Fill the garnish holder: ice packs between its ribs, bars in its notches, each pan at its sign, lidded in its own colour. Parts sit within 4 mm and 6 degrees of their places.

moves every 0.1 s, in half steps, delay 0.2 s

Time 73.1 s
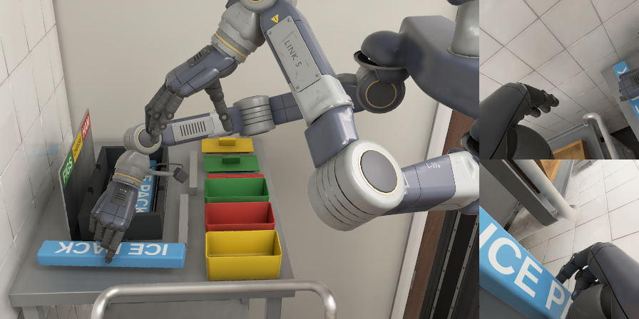C530 R443676461470595494492492401028t515517624i516575625m507544569r490540561l479540554e517635537 L487594435500600500598500520096t515512623i521394624m504394625r487393622l472396602e543588384

R548420529498536500500m500500497r500501498l500501498e510464557
R544422535496536500500e513468549
R539424545496536500500e513466545
R531426552498536500500t502534490m500501498r499501499l500501499
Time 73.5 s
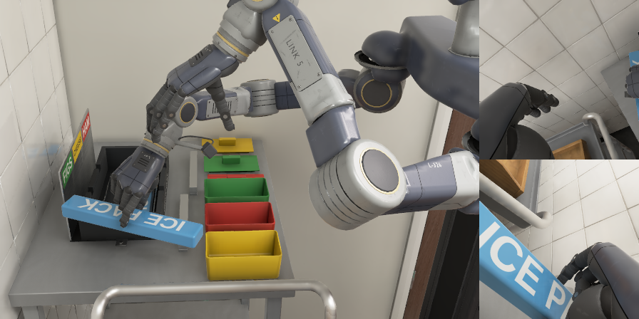C530 R453658468468595500467489406028t515517624i515575625m507544565r490541558l479540552e520629552 L488594435500600500598500520096t515512623i521394624m504394625r487393622l472396602e543588384

R520432561498536500500
R507438571498536500500
R493452578498536500500r500501499
R481464581498536502500e518480529
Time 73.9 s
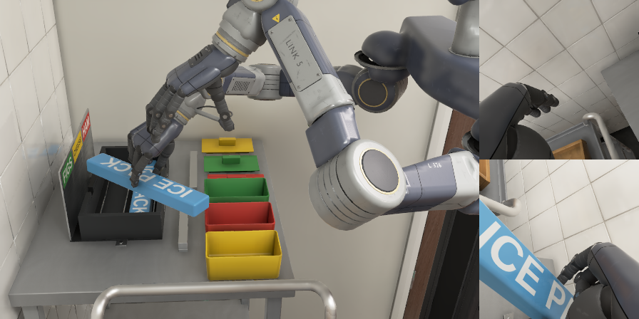C530 R459643481469595507442487419028t516517624i515575625m507545563r490542557l478541551e524623563 L487594435500600500598500521096t515512623i521394624m504394625r487393622l472396602e543588384

R471478582500534502500e516484525
R463492582500534502500e513494517
R455506577498536502500e509502511
R451516573500536502500e504502504
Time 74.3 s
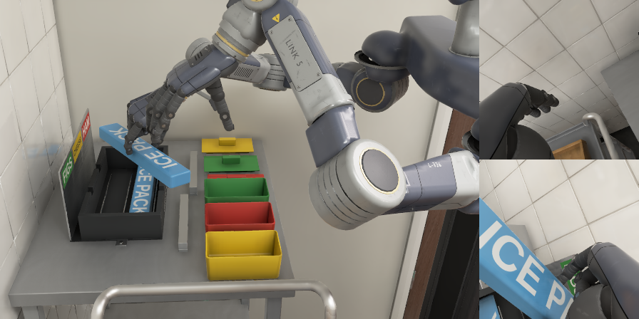C530 R453637499471595514423485438028t516517624i515575625m507545563r490542556l478541551e528619569 L487594435500600500598500521096t515512623i521394624m504394625r487393622l472396602e543588384

R450528567500536502500e498508496
R450536561500536504500e497516492
R452548553500536504500e493522486
R457558545500534504500e487522479
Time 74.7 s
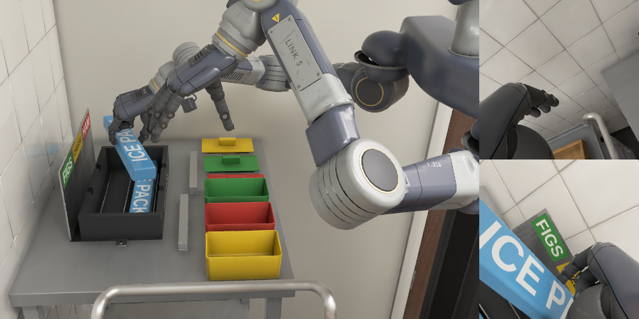C530 R441643516475595521409484462028t516517624i515575625m507545563r490542556l478541551e530620571 L487594435500600500598500520096t515512623i521394624m504394625r487393622l472396602e543588384

R470564530502532504500
R481562517502528502500
R492548505500518502500
R500532500500508502500
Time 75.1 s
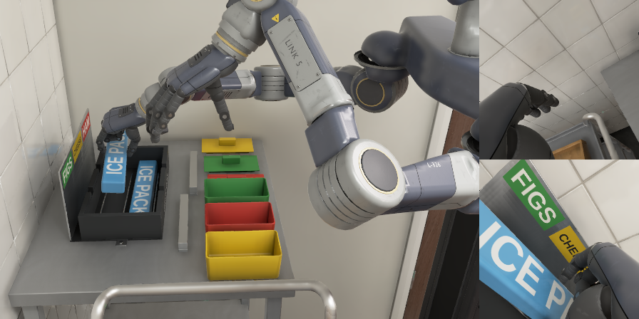C530 R432657526479594527402482487028t515517624i515575625m507545563r490542556l478541551e528625568 L487594435500600500598500521096t515512623i521394624m504394625r487393622l472396602e543588384

R504514496
hold
hold
hold
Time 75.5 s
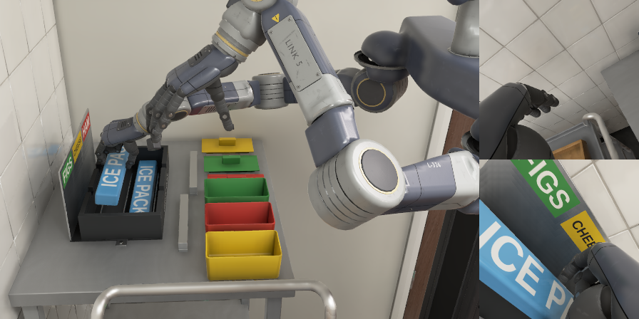C530 R431664526480594528402481493028t515517624i515575625m507545563r490542556l478541551e528630565 L487594435500600500598500521096t515512623i521394624m504394625r487393622l472396602e543588384

hold
hold
R504494498
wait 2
R502498496502502500500
R502502496
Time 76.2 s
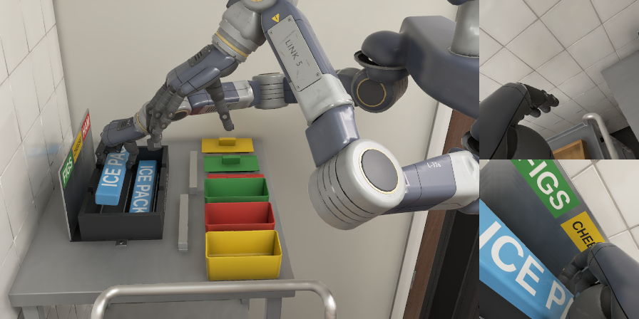C530 R431663526480594528402481493028t515517624i515575625m507545563r490542556l478541551e528630565 L487594435500600500598500521096t515512623i521394624m504394625r487393622l472396602e543588384

R502506496
R504514498
R504522498e500506496
R502528500e500508496
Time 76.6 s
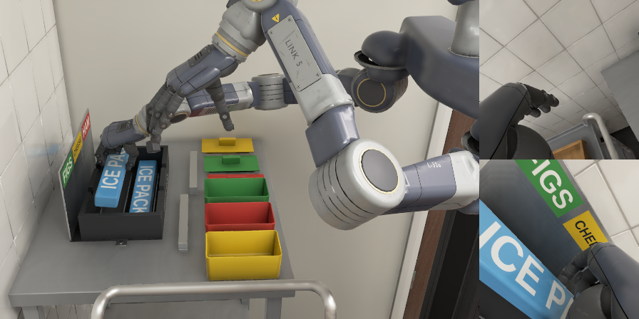C530 R431665526480594529402481494028t515517624i515575625m507545563r490542556l478541551e527630564 L487594435500600500598500521096t515512623i521394624m504394625r487393622l472396602e543588384

R500532500e501516492
R500536498e501518490
R500532496e499514490
R498528498e497512490
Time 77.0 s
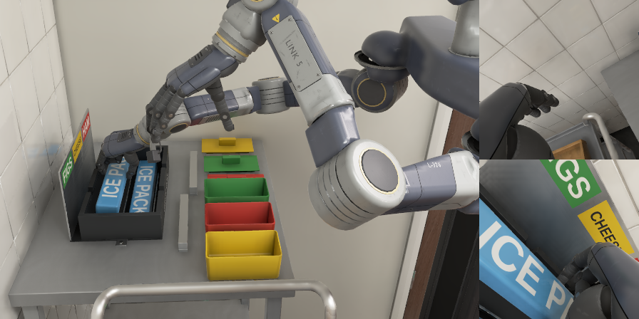C530 R431672526480594529402481494028t515517624i515575625m507545563r490542556l478541551e528633564 L487594435500600500598500521096t515512623i521394624m504394625r487393622l472396602e543588384

R500520498e497510490
R500512498e497504492
hold
R504498498
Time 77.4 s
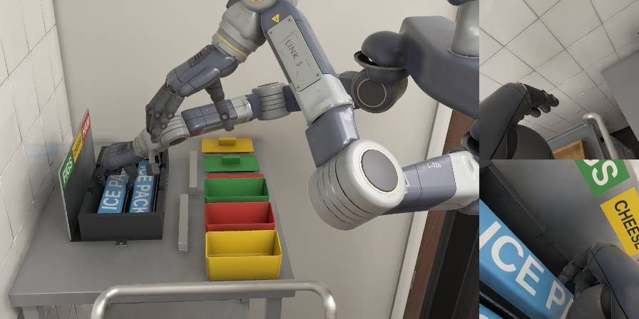C530 R430679526481594529402482494028t515517624i515575625m507545563r490542556l478541551e529636562 L487594435500600500598500521096t515512623i521394624m504394625r487393622l472396602e543588385

hold
hold
hold
R502496496500498500500
R502498496
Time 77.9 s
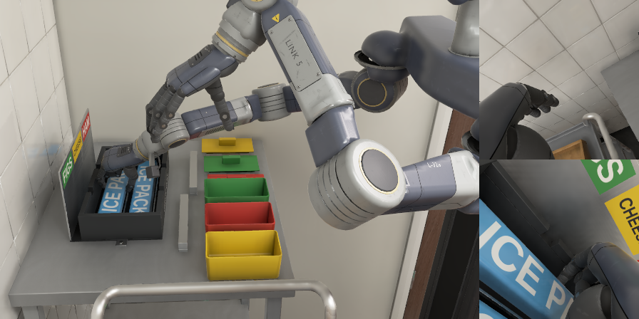C530 R430680526480594529402481494028t515517624i515575625m507545563r490542556l478541551e529636562 L487594435500600500598500521096t515512623i521394624m504394625r487393622l472396602e543588384

R502500498
R504502498
R504502498
R506500498t501534490i504468490r500501499
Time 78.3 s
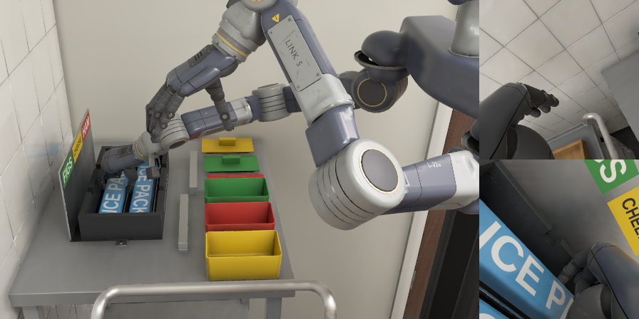C530 R430681526480594529402482493028t515517624i515575625m507545563r490542556l478541551e529636562 L487594435500600500598500521096t515512623i521394624m504394625r487393622l472396602e543588384

hold
R504498500500500498500
R502500500500500494500
R500500498500500494500
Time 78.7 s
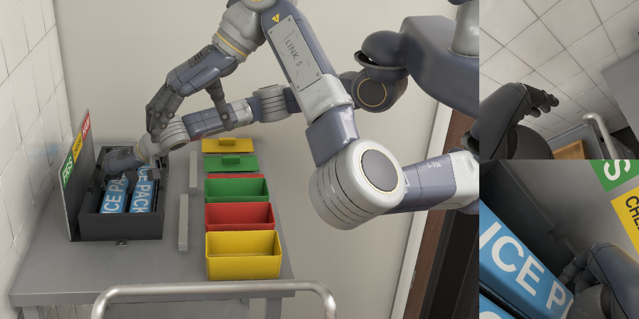C530 R430682526480594529402482493028t515517624i514575625m507545563r490543556l478541551e529637562 L487594435500600500598500521096t515512623i521394624m504394625r487393622l472396602e543588384

R500500498500500496500
hold
hold
hold
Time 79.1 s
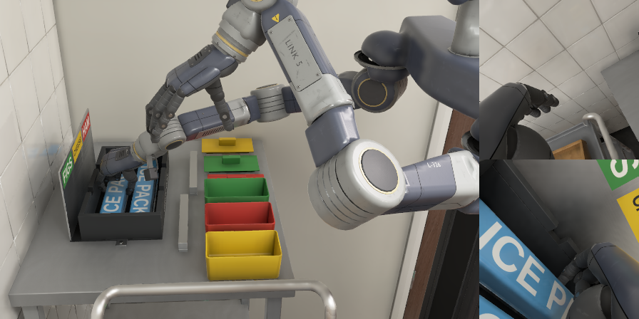C530 R430683526484595529401486493028t515517624i514575625m507545563r490543556l478541551e528636561 L487594435500600500598500521096t515512623i521394624m504394625r487393622l472396602e543588384

hold
hold
R502498498
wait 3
R504500500t501518497i503483497
Rt501500500i500499500
Rt500498500i500501500
Rt500497500i499502500
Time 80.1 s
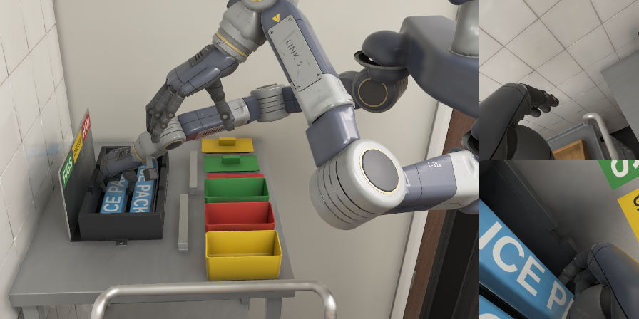C530 R430683526484595529401486493028t514517624i514576625m507545563r490543556l478541551e528636561 L487594435500600500598500521096t515512623i521394624m504394625r487393622l472396602e543588384

Rt500496500i500502500
R502496500t500493500i500504500m500499503r500499502l500499501
R502480498t501494500i501504500m500499506r500496503l501497503
R504462498i501503500m500500507r500499505l500498505
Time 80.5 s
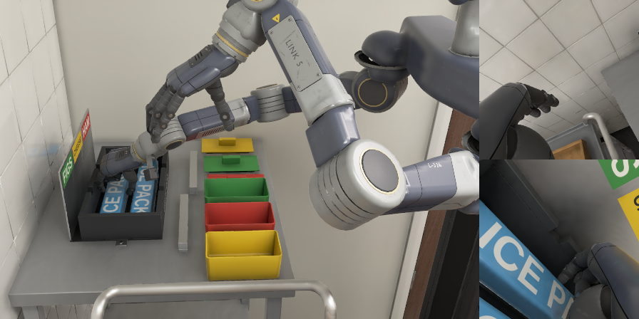C530 R430683526484595529401486493032t514515624i514580625m507545563r490543556l478541551e528636561 L487594435500600500598500521096t515512623i521394624m504394625r487393622l472396602e543588384

R504440498t501498500m500500506r500499503
R502426500t500501500m500500505r500501505l500500502e488462505
R502438500t500502500m499500504l501500502
R502458498t500502500i500498500r500501503
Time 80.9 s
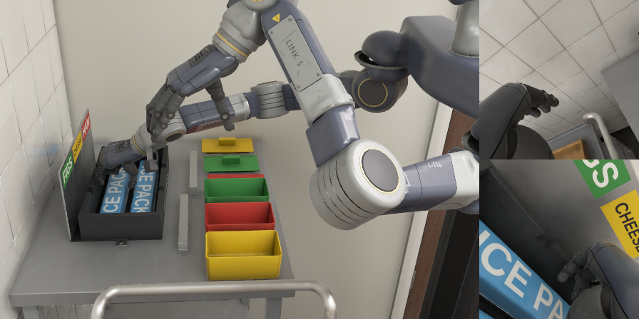C530 R430676526484594529401485493039t515510624i515583625m507544570r490541560l478539555e527634562 L487594435500600500598500520096t515512623i521394624m504394625r487393622l472396602e543588384

R502478498m500500501r500500502l501500502
Rl500500502
hold
Rr500499501l500500502
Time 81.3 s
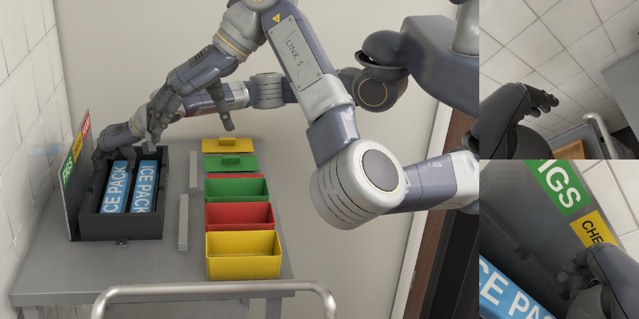C530 R430666526484594529401486493036t515512624i515582625m506544574r490541564l479539557e526628563 L487594435500600500598500520096t515512623i521394624m504394625r487393622l472396602e543588384

R504498498t500504500i500496500
R516494493498500498500t500511500i500488500
R531492484492500497500t500511500i500488500
R552490473486498495500t500511500i500494500
R571488462482498493500t500503500i500495500
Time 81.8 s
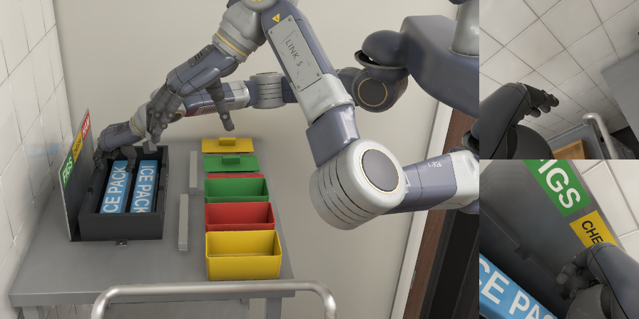C530 R431666525485595528401486493029t515516624i515576626m506544574r490540566l479539560e526628563 L487594435500600500598500521096t515512623i521394624m504394625r487393622l472396602e543588384

R581490457481498491500t500503500e521514519
R587492454479498491500t500502499i500495499l500500499e523516520
R589498452479498491500t501510498i502489498m500500498r500500498l500501498e525524516
R587504452479498491500t500501500i500501500m500500501r499500500l501500500e525530512
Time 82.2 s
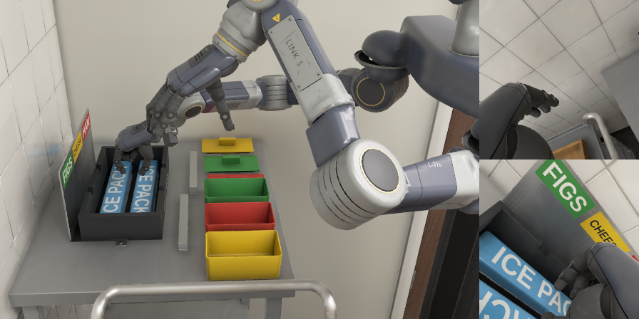C530 R445664517489598516401490493016t515525624i515568626m506544574r490540566l479539560e531632568 L488594435500600500598500521096t515512623i521394624m504394625r487393622l472396602e543588384

R585514453477498490500i500503501m500500501r500500501l500500501e530538508
R583528457479498491500i499505501r500500501l500500501e534544504
R566544466481498491500
R544552477483500491500
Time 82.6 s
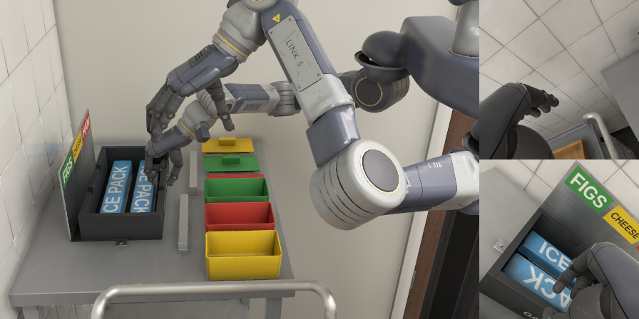C530 R465665506495600499400495493011t515528624i516565625m507544574r490540566l479539559e537639571 L487594435500600500598500521096t515512623i521394624m504394625r487393622l472396602e543588385

R523546487488500495500
R508534497494500498500
R502518498
R502504500
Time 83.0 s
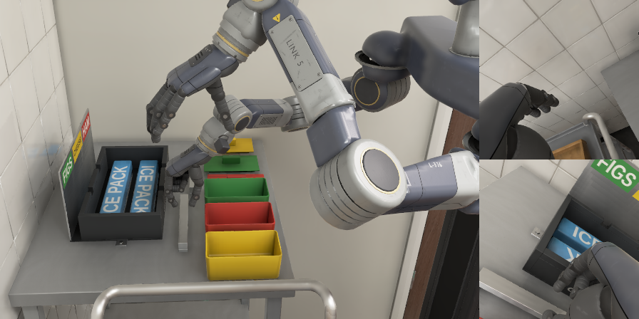C530 R475675501500599486400499492013t515527624i515566626m507544574r490540566l478539560e546649571 L488594435500600500598500520096t515512623i521394624m504394625r487393622l472396602e543588385

hold
hold
hold
R500502500
R500506502
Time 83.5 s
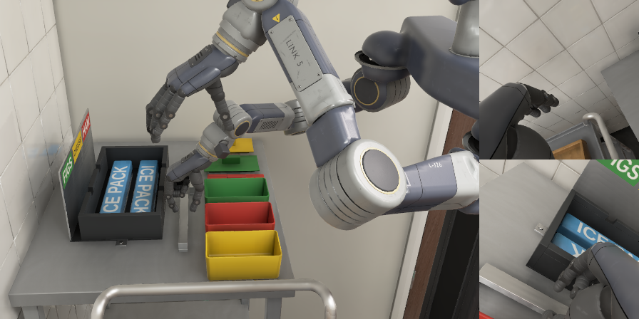C530 R475678501501599485400500492013t515527624i515566626m507544574r490540566l478539560e547650571 L487594435500600500598500521096t515512623i521394624m504394625r487393622l472396602e543588385

R500516500
R502526500e508506501
R502526500
R502522498
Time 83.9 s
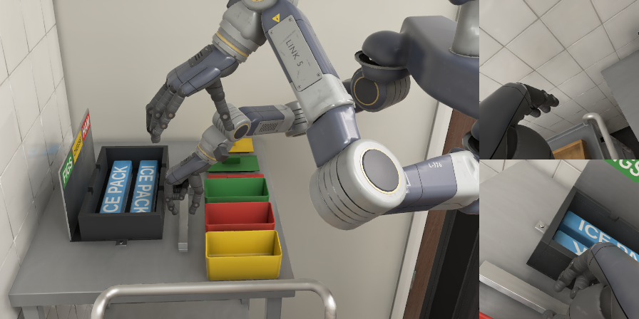C530 R475681501501599485400500492013t515527624i515566626m507544574r490540566l478539560e548651570 L487594435500600500598500521096t515512623i521394624m504394625r487393622l472396602e543588385

R502512498
hold
hold
R502498500500498500500t500504500i500496500
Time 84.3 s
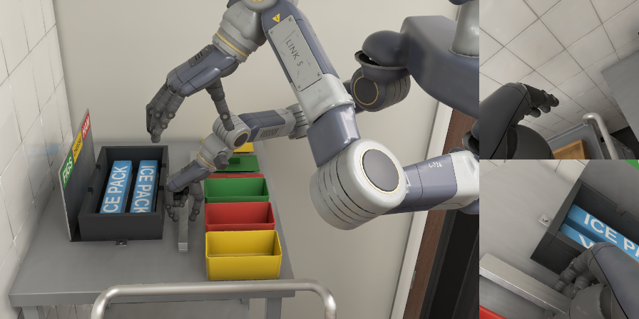C530 R475685501501599485400500492013t515527624i515566626m507544574r490540566l478539560e549653570 L487594435500600500598500521096t515512623i521394624m504394625r487393622l472396602e543588384

Rt500505500i500495500
Rt500505500i500495500
Rt500504500i500498500
Rt500503499i500495498
Rt501508498i502490497m500500497r500500498l501500498
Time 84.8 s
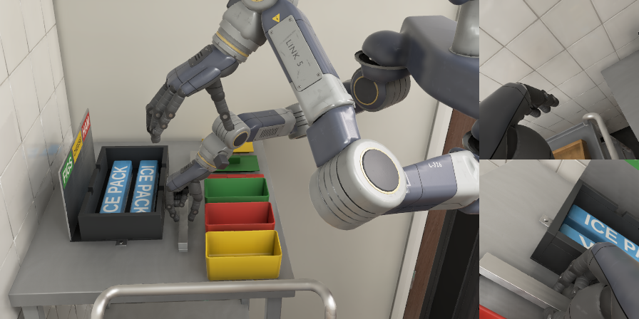C530 R475685501501599485400500491008t515530625i515563626m507544574r490540566l478539560e550653570 L487594435500600500598500521096t515512623i521394624m504394625r487393622l472396602e543588384

Rt501513496i502485495r500500497
Rt501514496m500500497r500500497l501500497
R504496498t501515496m500500497r500500497
R504482500i502486496m500500497r500500497l501500497
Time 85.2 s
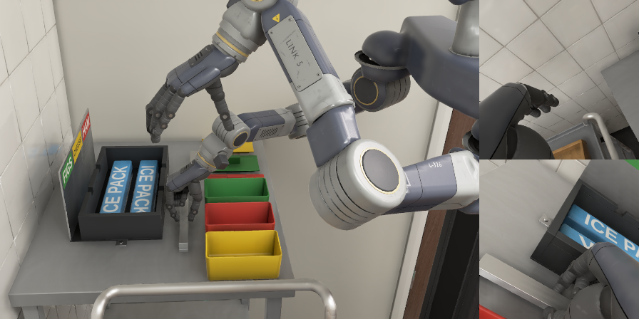C530 R475685501501599485400500492006t515531624i515561625m507544572r490540564l479539558e550653570 L487594435500600500598500521096t515512623i521394624m504394625r487393622l472396602e543588385

R502462502500502502500m500500497r500500497
R501440512500506502500
R501428522500514500500m500500497r500501497l500500498e477466511
R498432528500524500500
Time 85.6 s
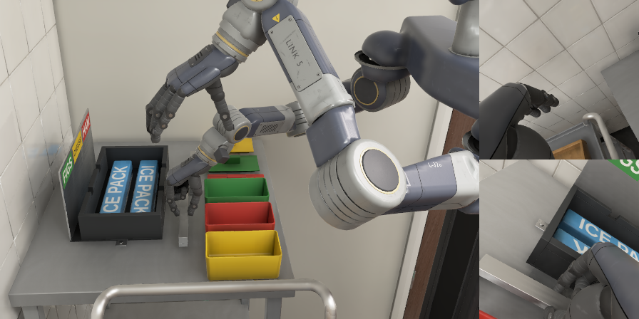C530 R475679502501599485400500493006t515531624i515561626m507544568r490540560l479539555e549652571 L487594435500600500598500521096t515512623i521394624m504394625r487393622l472396602e543588385

R496444530500532500500
R492452532500536500500m500500497r499501498l500501498
R490454533500536500500
R488456535500536500500
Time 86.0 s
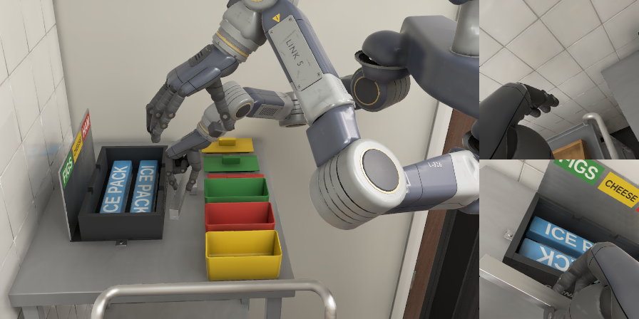C530 R474666508498599485401500513006t515531624i515561626m507544566r490541558l479539553e544646572 L487594435500600500598500520096t515512623i521394624m504394625r487393622l472396602e543588384

R486458535500536500500t502514495m500501499r500501499l500501499e472470496
R482462535500536500500e470468494
R478464537502536500500e472470492
R474468536502536500500e473472488
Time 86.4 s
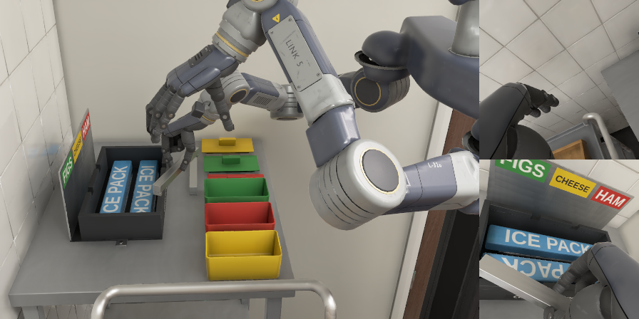C530 R470657516494599486408500540007t515531624i515561626m507545563r490542556l478541551e539640572 L487594435500600500598500521096t515512623i521394624m504394625r487393622l472396602e543588385

R472470536500536500500e473474486
R468474536500536500500e473476484
R464480536500536500500e473476482
R462484534502536500500e471476478
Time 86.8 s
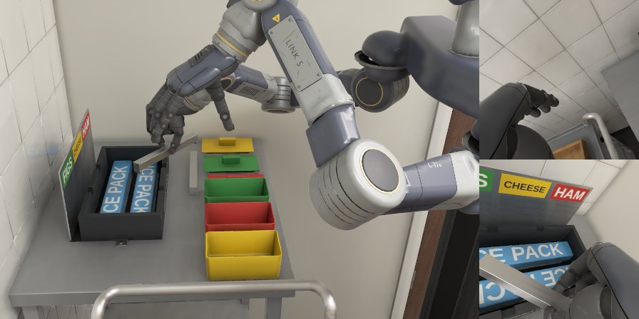C530 R463650525490599488423500564007t515532624i515561626m507545563r490542556l478541551e534634570 L487594435500600500598500520096t515512623i521394624m504394625r487393622l472396602e543588385

R460488531502536502500e471476476
R458496529500536502500
R456502527500536500500
R454510525500536500500
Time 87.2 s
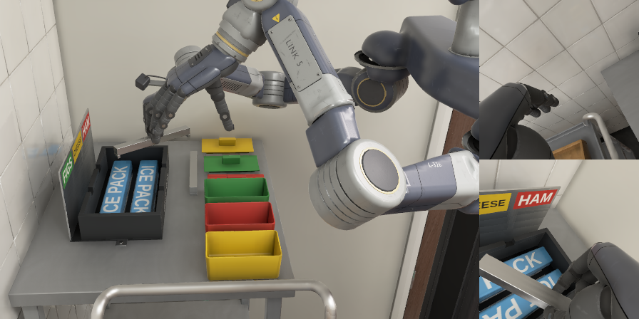C530 R453647533487599492444500583007t515532624i515561626m507545563r490542556l478541551e528629565 L487594435500600500598500521096t515512623i521394624m504394625r487393622l472396602e543588384

R456518523502536502500
R461528518502536502500
R467534512500536502500
R475540508500532502500
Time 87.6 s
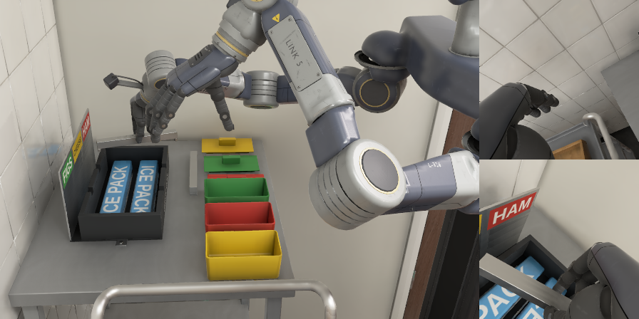C530 R443651538486599496469500595007t515532624i515561626m507545563r490542556l478541551e522626557 L487594435500600500598500521096t515512623i521394624m504394625r487393622l472396602e543588384

R484544505500528500500
R494540502500516500500e492504475
R502532500e500508494
R504516502
